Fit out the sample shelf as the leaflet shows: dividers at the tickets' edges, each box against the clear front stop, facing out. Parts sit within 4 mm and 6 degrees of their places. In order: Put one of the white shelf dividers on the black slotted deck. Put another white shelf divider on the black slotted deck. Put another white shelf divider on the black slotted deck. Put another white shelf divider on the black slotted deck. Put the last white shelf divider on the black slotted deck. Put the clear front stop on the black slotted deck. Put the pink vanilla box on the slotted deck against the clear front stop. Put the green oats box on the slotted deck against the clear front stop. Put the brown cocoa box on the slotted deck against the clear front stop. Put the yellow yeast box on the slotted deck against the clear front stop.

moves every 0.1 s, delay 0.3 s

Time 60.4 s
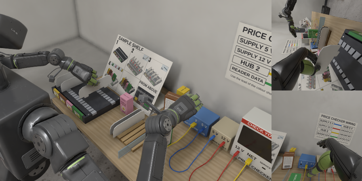C537 R543655429518573566575446539096t515488623i521606624m504606625r487607622l472604602e498663319 L446680508556569545436502576000t515461624i523448626m506447625r490457556l478458551e330652502

L472514527
L482518517500501500500
L491520508500501500500
L497515502
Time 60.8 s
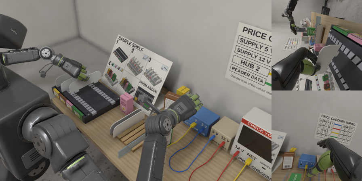C537 R543655429518573566575446539096t515488623i521606624m504606625r487607622l472604602e498663319 L431685523558569544436505577000t515461624i523448626m506447625r490457556l478458551e319649497

L499509499
L499503498
hold
hold
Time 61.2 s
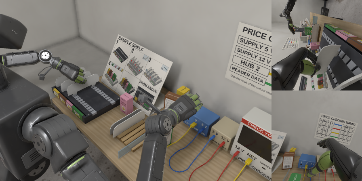C537 R543655429518573566575446539096t515488623i521606624m504606625r487607622l472604602e498663319 L429692525558569543437505577000t515461624i523448626m506447625r490457556l478458551e319652496

hold
hold
L500499499
hold
L500499499
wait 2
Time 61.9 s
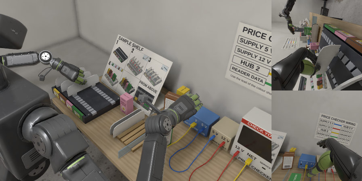C537 R543655429518573566575446539096t515488623i521606624m504606625r487607622l472604602e498663319 L429693525558569543437505577000t515461624i523448626m506447625r490457556l478458551e319652496

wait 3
L500499500499499500500
L500500500498499500500
L500501501497498500500
L500501501496498500500
L500503500
L499504499
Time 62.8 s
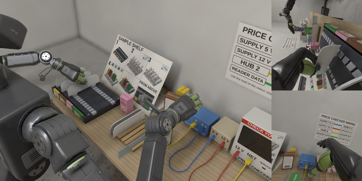C537 R543655429518573566575446539096t515488623i521606624m504606625r487607622l472604602e498663319 L430693525557570542436506576000t515461624i523448626m506447625r490457556l478458551e319652496

L499506499
L499507500
L499506500
L499504499
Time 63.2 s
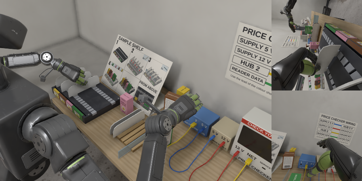C537 R543655429518573566575446539096t515488623i521606624m504606625r487607622l472604602e498663319 L430695525557571541435508575000t515461624i523448626m506447625r490457556l478458551e320653496

hold
hold
Lt501490496i499504498m499504498
L499500500t500497499i500502499m500501499
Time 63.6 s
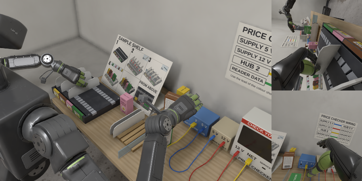C537 R543655429518573566575446539096t515488623i521606624m504606625r487607622l472604602e498663319 L430697525557571541435509575000t514461624i523448626m506447625r490457556l478458551e320654496

L499499500t500501500i500499500m500499500
L499498499t500503500i500497500m500497500
L500494499t500505500i500495500m500495500
L500488500t500507500i500490500m500494500r500501502l501502502
L499481500t501504500i500494500r500502506l500501503
L500476498r500501505l501502506e498487504
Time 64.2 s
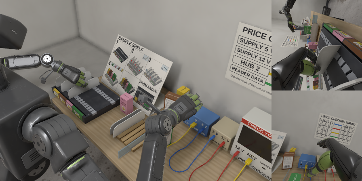C537 R543655429518573566575446539096t515488623i521606624m504606625r487607622l472604602e498663319 L430697525557571541435509575004t514464624i523445625m506444625r490457556l478458551e320654496

L506476492r500501503l500501503
L512482486t500499500r500501505l501501505
L522491477501500501500t500495499i500502499m500502499r500501504
L529498469t500498500i500502500m500502500r500500504
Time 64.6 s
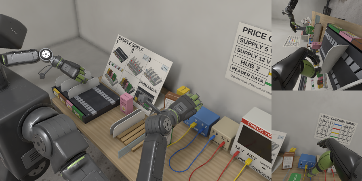C537 R543655429519573566575446539096t515488623i521606624m504606625r487607622l472604602e498663319 L431688524557571541435508575014t515468624i523439625m506439625r490459561l479460556e320650498

L533502465501499500500t501497499i500502499m500502499r500500501
L534504464502499500500t501493498i499504499m500504499r500499498l500500498
L535504463502500500500t500500501i500501500m500500501r500500501l500500501
L534504464t500496500i500502500m500502500r500500499l500500499
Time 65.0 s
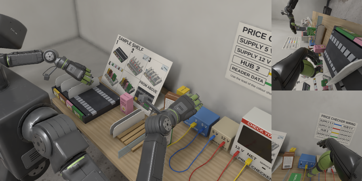C537 R543655429518573566575446539096t515488623i521606624m504606625r487607622l472604602e498663319 L443686512555572543434507575009t515465624i523441625m506441625r490460566l479461559e328653501

L533504464501500500500t499505502i501497501m500498501r500500502l500500501
L533505464502500500500t500503501i500499501l500500501
L534505464502500500500r500500501
L534504465502499501500
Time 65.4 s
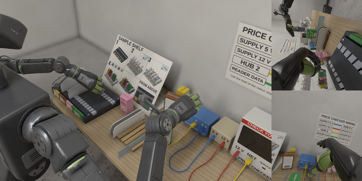C537 R543655429518573566575446539096t515488623i521606624m504606625r487607622l472604602e498663319 L459689496555571544434505575004t515462624i523443625m506443625r490460565l479461559e343661502

L533505465
L533505465502500500500
L533504464
L533504465502500500500
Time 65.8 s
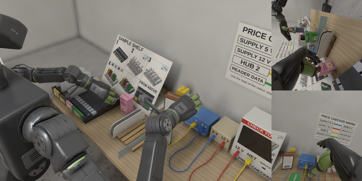C537 R543655429518573566575446539096t515488623i521606624m504606625r487607622l472604602e498663319 L474691480554570546433502574009t515465625i523441626m506441625r490460566l479461560e363671498

L528505470
L522506475
L512506485
L505504493
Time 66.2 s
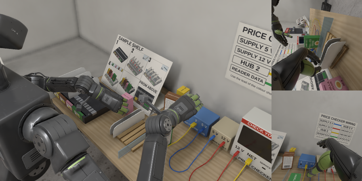C537 R543656429518573566575446539096t515488623i521606624m504606625r487607622l472604602e498663319 L489694466553569548433499574009t515465625i523441626m506441625r490460566l479461560e381676490

L500502498
hold
L499499500501500500500
hold
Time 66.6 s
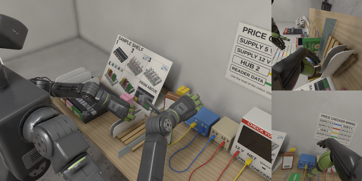C537 R543655429518573566575446539096t515488623i521606624m504606625r487607622l472604602e498663319 L493696461553569548433500574009t515465625i523441626m506441625r490460566l479461560e385678487

hold
hold
hold
L497499501
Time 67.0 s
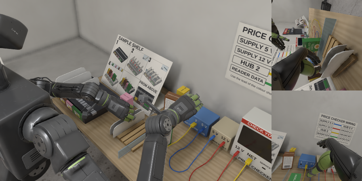C537 R543655429518573566575446539096t515488623i521606624m504606625r487607622l472604602e498663319 L493696461553569549433499574009t515465625i523441626m506441625r490460566l479461560e385678487

hold
hold
hold
hold
hold
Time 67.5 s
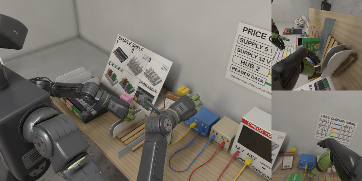C537 R543655429518573566575446539096t515488623i521606624m504606625r487607622l472604602e498663319 L493696462553569549433499574009t515465625i523441626m506441625r490460566l479461560e385678487

hold
L497499502
L495499505501500501500
L493500507502500502500
L493502507502500502500
L495503504
L498503500
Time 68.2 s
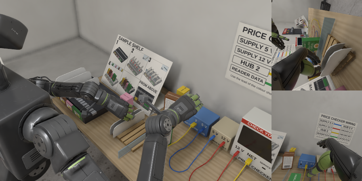C537 R543655429518573566575446539096t515488623i521606624m504606625r487607622l472604602e498663319 L491696463552569550433497574009t515465625i523441626m506441625r490460566l479461560e384677488

L501502497i501499500
L503500495i501498500
L504497495
L503495495i501497500
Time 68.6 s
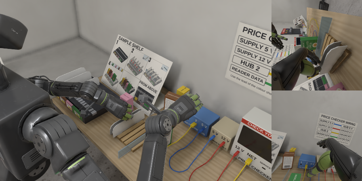C537 R543655429518573566575446539096t515488623i521606624m504606625r487607622l472604602e498663319 L491697464552569551433496574008t515465625i523443625m506441625r490460566l479461560e384677488

L504496494500500500500i500499500
L504500494
L501506497i500501500
L499509499
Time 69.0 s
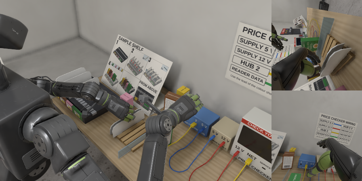C537 R543656429518573566575446539096t515488623i521606624m504606625r487607622l472604602e498663319 L493697462551569551433495574010t515465625i524440625m506441625r490460566l479461560e387677487

L499510499
L498511499
L499512500
L499511501t507493500i500504500m500505500
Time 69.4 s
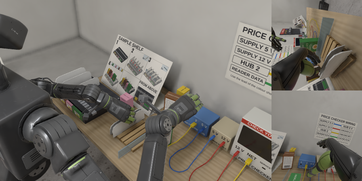C537 R543655429518573566575446539096t515488623i521606624m504606625r487607622l472604602e498663319 L494699461552569551433495574010t511466624i524441625m506441625r490460566l479461560e387678486

L499510502
Lt510492500i500504500m500505500
Lt511492500i500505500m500505500
Lt512493501
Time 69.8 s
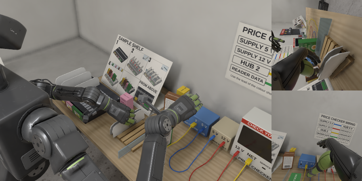C537 R543655429518573566575446539096t515488623i521606624m504606625r487607622l472604602e498663319 L494701460552568551433495574006t504465624i524444625m506444625r490460566l479461560e386679485

Lt512496500i499501499m500501499
Lt512491499i499503499m500504498r500500498l500500498
Lt513486496i498505498m499507496r500500497
Lt513484496i499506498m499508496l501500497
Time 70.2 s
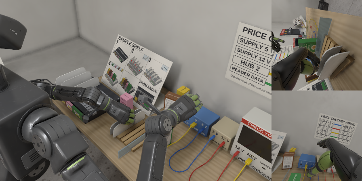C537 R543655429518573566575446539096t515488623i521606624m504606625r487607622l472604602e498663319 L494701460552568551433495574000t503460623i524448625m506448626r490460566l479461560e386679485

Lr500500497l501499497
L499499500500500500500r500500497
Lm499509496r500500497l500500498
Lr500500497l500500498
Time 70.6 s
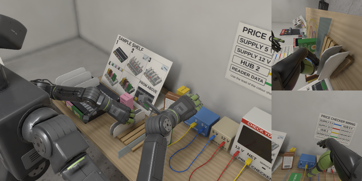C537 R543655429518573566575446539096t515488623i521606624m504606625r487607622l472604602e498663319 L494701461552568551433495574000t503456622i523452623m506447625r490460563l479460557e386679485

Ll500500498
Lr500499497l500499498
L499499500500500500500l500499498
Lr500499498l500499498
Lr499499498l500499498
